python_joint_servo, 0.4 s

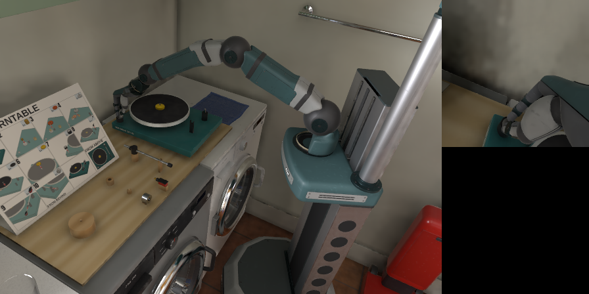R joints 22 59 63 18 23, 774 -254 940, 16 19 -97, 77 -64 0, 0, tips 15 37 124, 16 56 126, 6 44 74. Torso joints 670. Base. Camera 427 886 1678, -5 -80 -60, -100 0 9
arm.servo_j([0.378, 1.033, 1.104, 0.319, 0.398])
arm.gripper.move(0.000)
arm.move_thumb(0.015, 0.037, 0.124)
arm.move_index(0.016, 0.056, 0.126)
arm.move_middle(0.006, 0.044, 0.074)
torso.move(0.670)
base.move(0.000, 0.000, 0.000)

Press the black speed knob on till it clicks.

arm.servo_j([0.374, 1.096, 1.065, 0.301, 0.393])
arm.move_thumb(0.015, 0.038, 0.124)
arm.move_index(0.017, 0.056, 0.125)
arm.move_middle(0.006, 0.044, 0.075)
